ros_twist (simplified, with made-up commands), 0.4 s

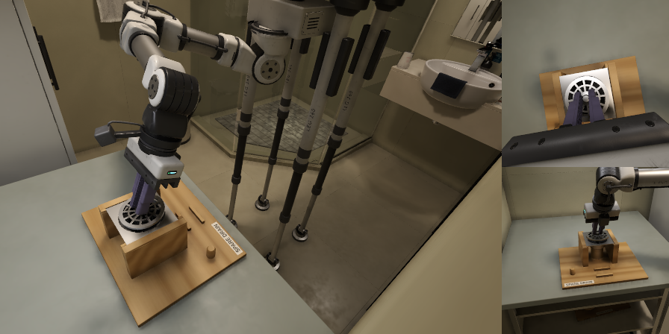R 777 194 944, 38 -1 -93, -4 -100 -1, 13. Camera 927 562 1358, -61 -48 -63, -70 71 13

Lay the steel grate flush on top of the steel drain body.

twist: {linear: {x: 0.008, y: -0.001, z: -0.017}, angular: {x: 0.01, y: 0.04, z: 0.00}}
gripper: {position: 0.007}
